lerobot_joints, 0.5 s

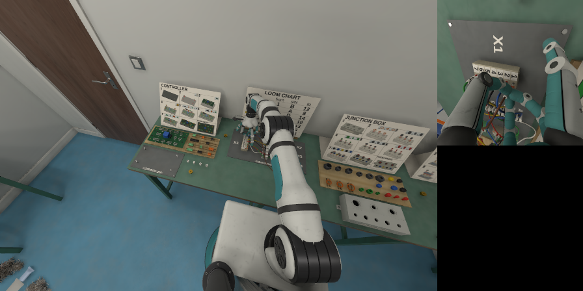R joints -16 79 43 0 75 65, 687 177 906, -27 -7 -96, 63 -77 -12, 1, tips 0 -8 133, 89 -29 145, 4 4 130, -7 9 134, -89 -29 145. Torso joints 827. Base. Camera 12 206 1760, 53 14 -84, 25 -97 0
{"j1.pos": -15.6, "j2.pos": 78.5, "j3.pos": 42.8, "j4.pos": 0.2, "j5.pos": 75.0, "j6.pos": 65.5, "grip.pos": 1, "thumb_x.pos": 0.0, "thumb_y.pos": -7.9, "thumb_z.pos": 132.9, "index_x.pos": 89.2, "index_y.pos": -29.3, "index_z.pos": 145.5, "middle_x.pos": 4.2, "middle_y.pos": 4.2, "middle_z.pos": 130.2, "ring_x.pos": -7.1, "ring_y.pos": 8.8, "ring_z.pos": 133.7, "little_x.pos": -89.2, "little_y.pos": -29.0, "little_z.pos": 144.7, "t1.pos": 826.8, "forward.pos": 0.0, "left.pos": 0.0, "turn_left.pos": 0.0}

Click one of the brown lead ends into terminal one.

{"j1.pos": -15.6, "j2.pos": 80.1, "j3.pos": 40.7, "j4.pos": 0.2, "j5.pos": 75.6, "j6.pos": 65.5, "grip.pos": 0, "thumb_x.pos": 0.0, "thumb_y.pos": 0.3, "thumb_z.pos": 125.6, "index_x.pos": 89.5, "index_y.pos": -29.1, "index_z.pos": 145.2, "middle_x.pos": 0.2, "middle_y.pos": 0.6, "middle_z.pos": 126.6, "ring_x.pos": -0.2, "ring_y.pos": 0.4, "ring_z.pos": 126.0, "little_x.pos": -89.6, "little_y.pos": -29.1, "little_z.pos": 144.6, "t1.pos": 826.8, "forward.pos": 0.1, "left.pos": 0.1, "turn_left.pos": 0.0}
